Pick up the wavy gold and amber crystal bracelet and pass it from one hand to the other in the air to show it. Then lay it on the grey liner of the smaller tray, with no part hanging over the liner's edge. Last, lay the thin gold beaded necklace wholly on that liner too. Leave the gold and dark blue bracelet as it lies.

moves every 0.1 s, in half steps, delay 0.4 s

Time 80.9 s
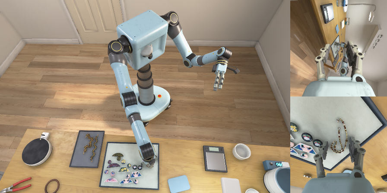C557 R493773310500600500580500561062e465714384 L597712399470541414487409462051e577744494

R496500501498500500495
R498500500
hold
hold
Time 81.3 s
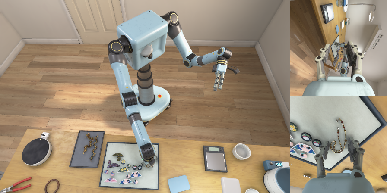C557 R493773310500600500579500561052e465713384 L597712399470541414487409462051e577744494

R500500500500500502486
hold
R498500500
hold
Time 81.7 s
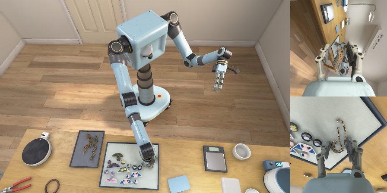C557 R493773310500600500579500561048e464715385 L597712399470541414487409462051e577744494

hold
hold
R498500500500500500488
R498502500
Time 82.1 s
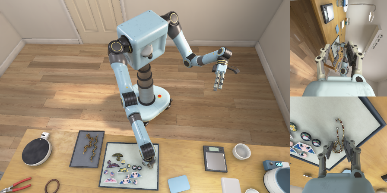C557 R493773310500600500579500561034e465714384 L597712399470541414487409462051e577744494

hold
hold
hold
hold
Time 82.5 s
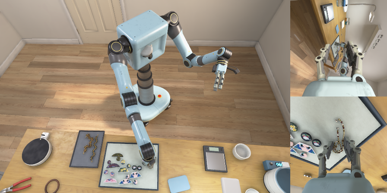C557 R493773310500600500579500561034e465714384 L597712399470541414487409462051e577744494

R500502500500500500490
R500504500500500500490
R498504500500500500490
R498504500500500500493
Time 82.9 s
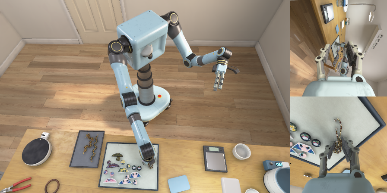C557 R493773310500600500579500561022e465714384 L597712399470541414487409462051e577744494

R498504500500500502493
R498506500500500502494
R500510502500500500500
hold
